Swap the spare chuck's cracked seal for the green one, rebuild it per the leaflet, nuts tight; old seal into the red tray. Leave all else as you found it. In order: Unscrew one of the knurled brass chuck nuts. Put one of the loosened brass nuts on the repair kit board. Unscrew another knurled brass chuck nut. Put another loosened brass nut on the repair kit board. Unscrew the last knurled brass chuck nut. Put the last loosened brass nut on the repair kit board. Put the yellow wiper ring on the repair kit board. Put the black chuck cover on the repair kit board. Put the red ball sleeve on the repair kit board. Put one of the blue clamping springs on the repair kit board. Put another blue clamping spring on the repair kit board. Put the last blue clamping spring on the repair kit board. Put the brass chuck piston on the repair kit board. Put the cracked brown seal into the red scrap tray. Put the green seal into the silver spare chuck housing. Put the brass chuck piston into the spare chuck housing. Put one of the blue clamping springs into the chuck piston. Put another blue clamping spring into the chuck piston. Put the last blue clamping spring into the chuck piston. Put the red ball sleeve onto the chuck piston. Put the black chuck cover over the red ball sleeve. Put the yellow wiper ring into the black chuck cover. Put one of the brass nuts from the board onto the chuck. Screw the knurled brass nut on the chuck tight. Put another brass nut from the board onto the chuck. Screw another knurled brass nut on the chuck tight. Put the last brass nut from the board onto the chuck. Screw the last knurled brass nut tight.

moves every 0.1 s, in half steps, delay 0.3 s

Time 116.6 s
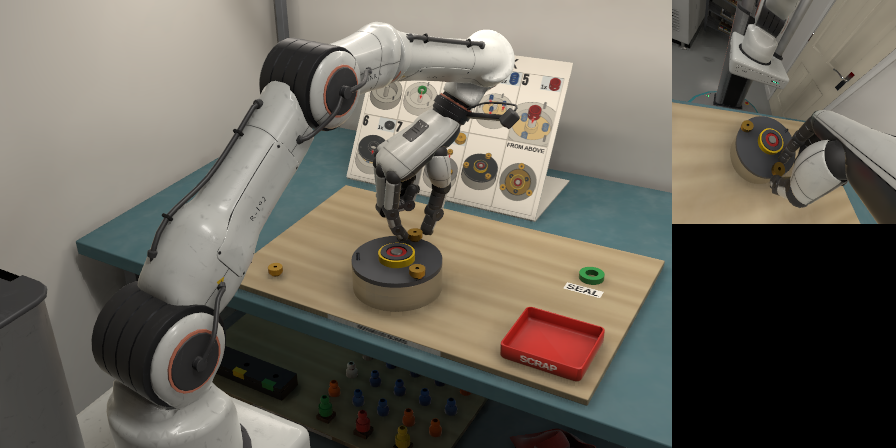C529 R523669551500600499407500463011t522543676i522588678m509562605r486557594l470555584e488583491

R499500497500472500500m500499495
R499500497498462499500t500506499i501492498m500500495r500500496l501501496
R499498497498448499500m500500495r500500496l501501496
R499498497498436499500t500506499i501492498m500500496r500500496
R499498497498432499500m500500496r500501496l500501497
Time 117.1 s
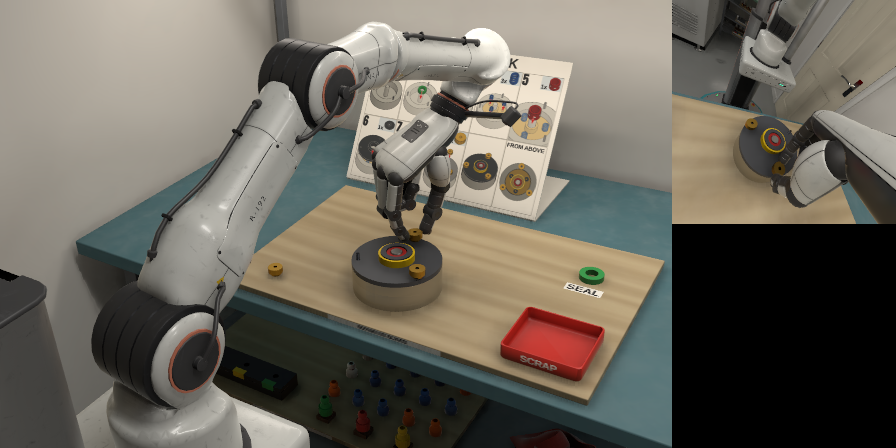C529 R523669551500600501412500452008t522545676i522587678m509562602r486557591l470556582e487584492

R498498499498430499500m500500496r500501496l500501497
R499498497498430499500
R499498497498430499500m500500496r499501496l500501497
R499498497499430497500
R499498497499430497500m500501496r499501497l500501498
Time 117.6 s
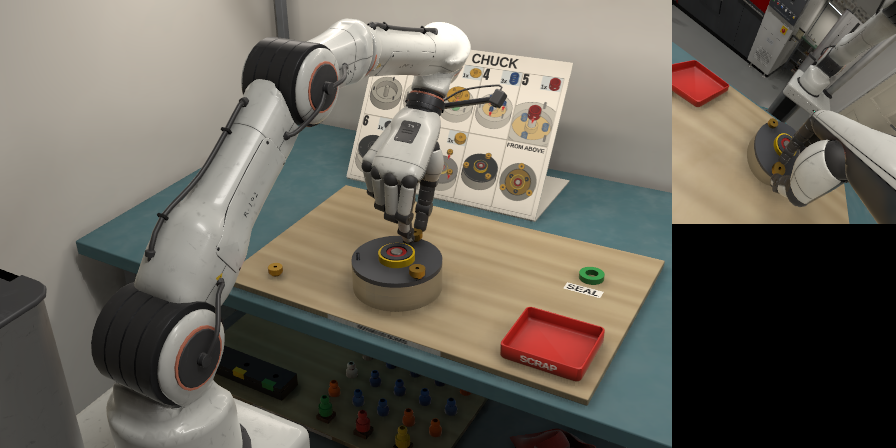C529 R523669551499600501452501412008t522545676i522587678m509562595r486558585l470557576e481584497

R499498497498432499500r500502498
R499498497498430499500
R499498497499430497500
R499498497501432498500m500501499r499502499
R500498496501432498500
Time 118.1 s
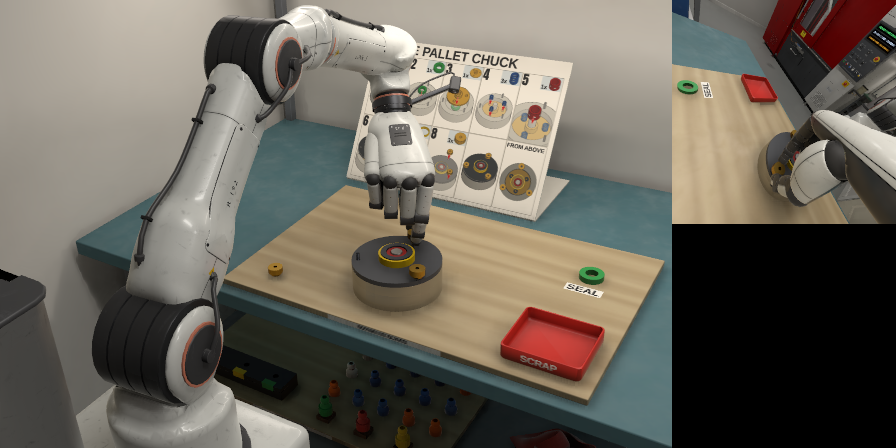C529 R523669551499600500515501401008t522545676i522586678m510563590r486559580l469559573e471575493

R500498496501432498500
R499498497501432498500
R499498497501432498500
R499498497501430498500
R497498496501432498500
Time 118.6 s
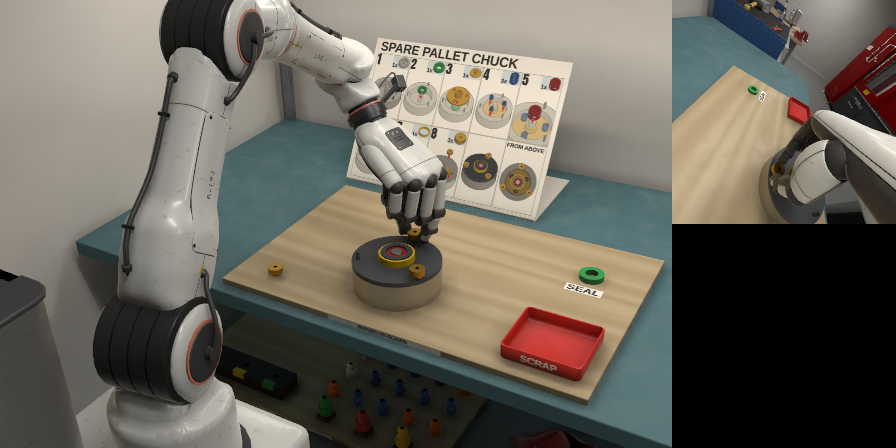C529 R523669550499600500572500431009t522545676i522586678m510564589r485561579l469559573e461563482

R500498496503432499500
R500498496502436501500
R500498496502446501500
R499498497503458499500
R499498497503470499500
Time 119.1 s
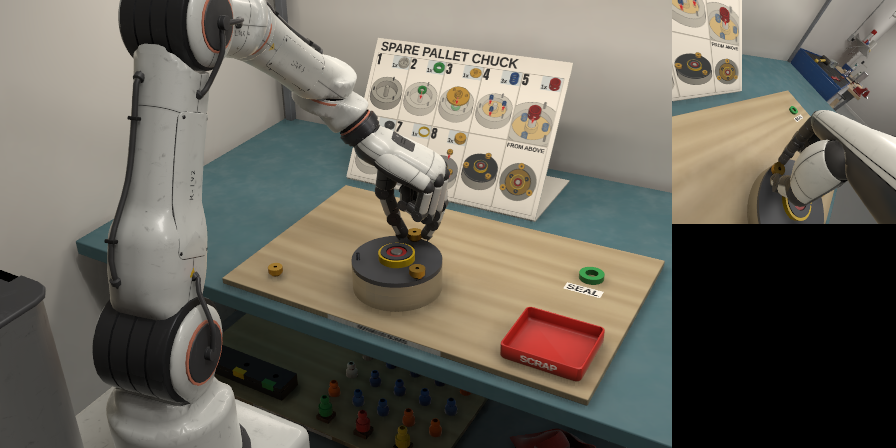C529 R524669550500600499599500489009t522545676i522586678m510564589r485561579l469559573e455555466

R499498497503482499500
R499494497502492501500
R499492497502498501500
R499494497t499505499i501494498
Rt499502499i500496499m500499502r500500501
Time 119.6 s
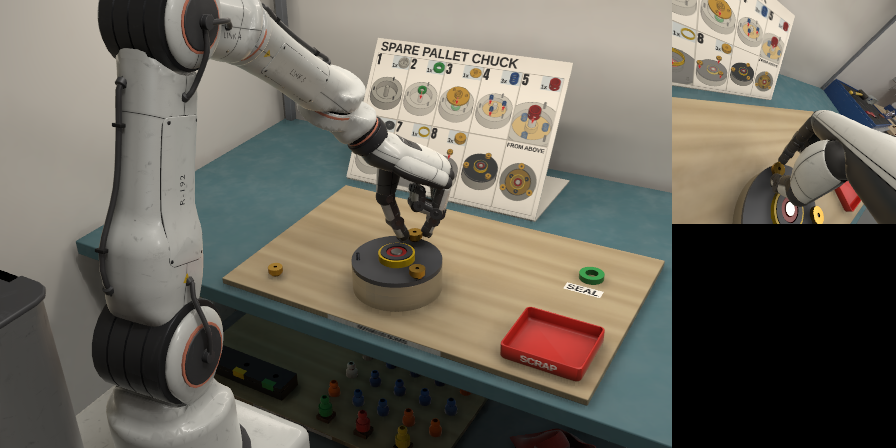C529 R524669550500600499597500525009t522545676i522586678m510564589r485561579l469559573e453552458

Ri500497499m499499504r500499503l501499502
Rm499499505r500498504l501499503
R499496497t500502500m500499505r500499504l501499503
R499486497l501499502
R501476498
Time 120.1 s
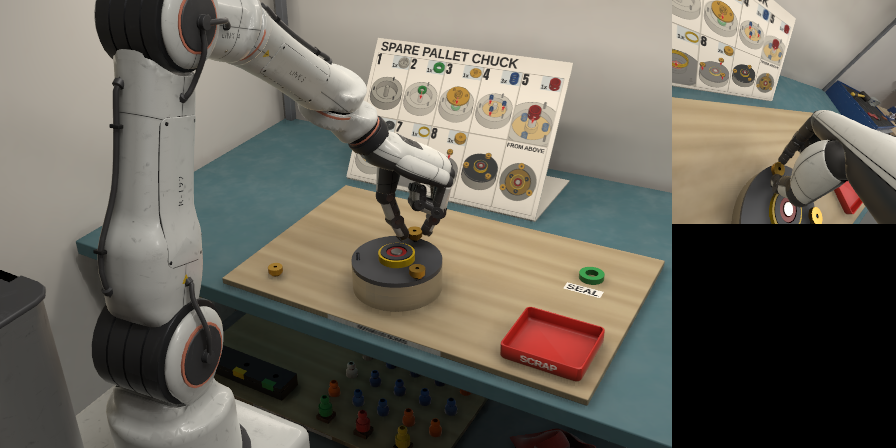C529 R524668550500600500597500526009t521544676i522587678m509563590r485560581l469559573e453552457

R511470501500506500500t500502500l501500501
R522472501500512500500t500502500i500498500
R536480501500518500500t500503499i500497499
R534490501500516500500t500499500i500502500m499500510r500498509l500498508
R518498501t500503500i500499500m499500509r500498508l500498506
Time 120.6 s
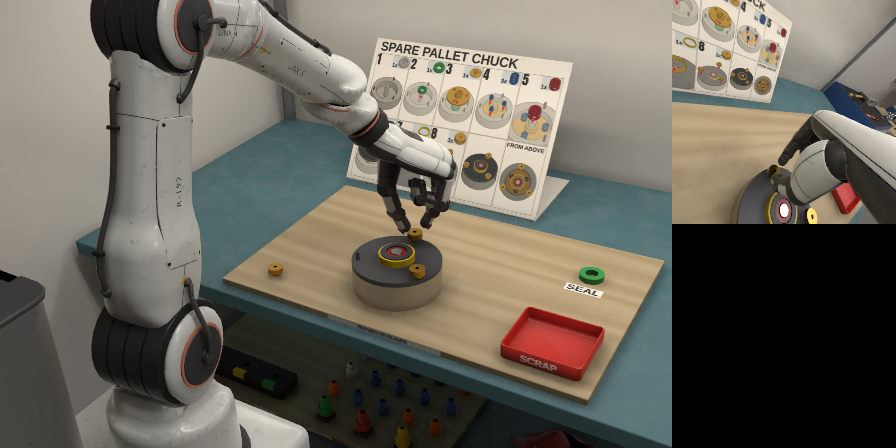C529 R525664550500600500597500524005t521546676i522584677m510562595r486559585l470557577e453551456

Rt500497501i499504501m499500508r500498507l500499506
Rt500502500i500499500m500500501r500500501l501500501
R500498496500500500500i500499500l501500500
R502498488t500498500i500502500
R503496474t500491501i499510501m500500501r500500501
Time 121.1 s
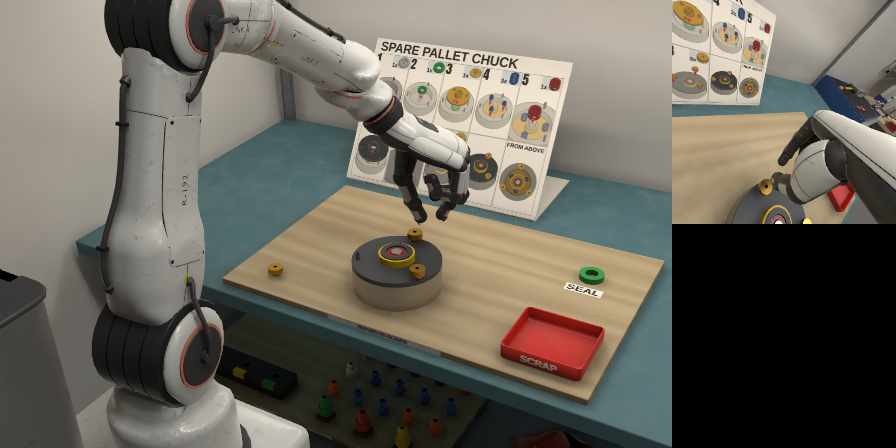C529 R531662551500600500599500514003t522548676i522584677m509562604r486557593l469555584e455552459

R503496461t500488501i499513501l500500501
R505494455
R504496463
R504496477
hold
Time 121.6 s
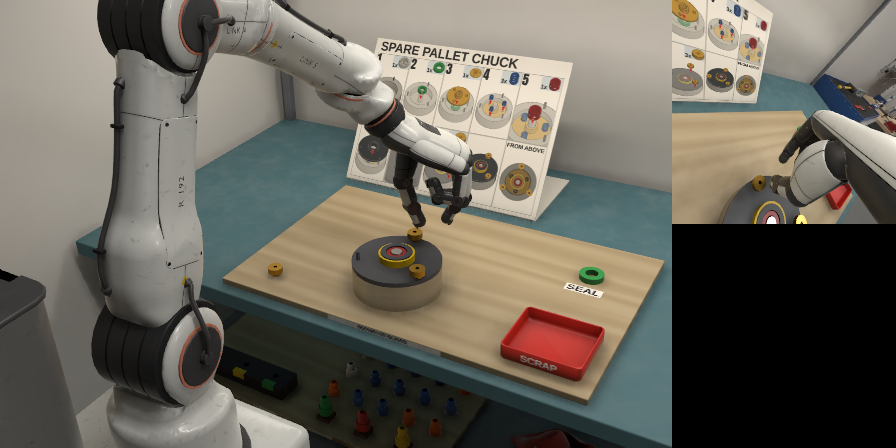C529 R531661546500600500599500515015t521541677i522592678m509562605r486557593l470555584e454551455

hold
hold
R498498499498508499500
R497498501498518499500
R495500504500532500500
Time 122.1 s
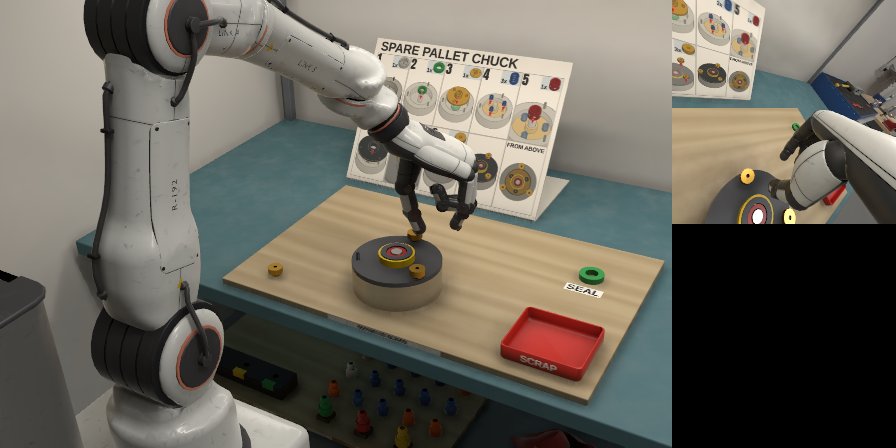C529 R532661541500600500599500514021t521537677i522597678m509562605r486557594l469555585e452551452

R494500503500544500500
R493500505500558500500
R492500507500566500500
R492502510498572499500
R491502509497572501500
